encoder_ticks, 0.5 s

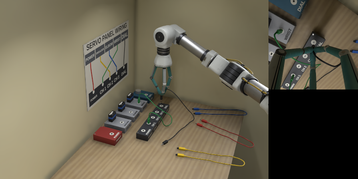R joints 94 65 -44 47 -120 113 -15, 598 -652 865, -2 2 -100, -98 19 2, 1, tips 0 -7 199, 6 4 199, -6 2 199. Torso joints 169. Base. Camera 435 725 1587, 19 -87 -46, -98 -22 1
3113,2783,1553,2583,682,3337,1879,1,0,-7,199,6,4,199,-6,2,199,169,0,0,2048

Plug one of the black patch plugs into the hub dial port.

3095,2781,1547,2584,682,3323,1888,0,0,6,194,-4,-5,194,4,-6,194,169,0,0,2048
